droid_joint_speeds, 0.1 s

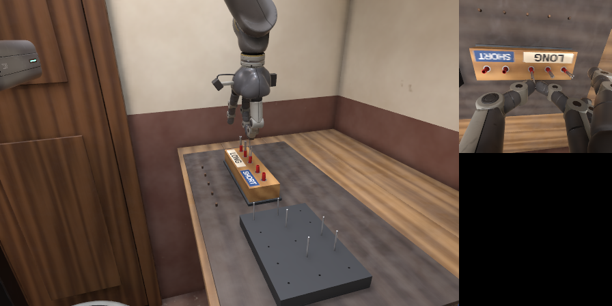R joints 6 51 15 95 -18 41 -89, 640 88 157, 0 12 -99, 2 99 12, 0, tips 0 -12 175, 30 95 177, 0 9 177, -30 96 176. Torso joints 924. Camera 399 -584 397, 24 89 -40, 96 -27 -3

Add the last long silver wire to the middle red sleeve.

[-0.02, 0.17, -0.02, -0.05, 0.00, -0.14, 0.05, 1.00, 0.000, -0.016, 0.000, 0.000, 0.000, 0.000, 0.000, 0.020, 0.009, 0.000, 0.000, 0.000, 0.000]
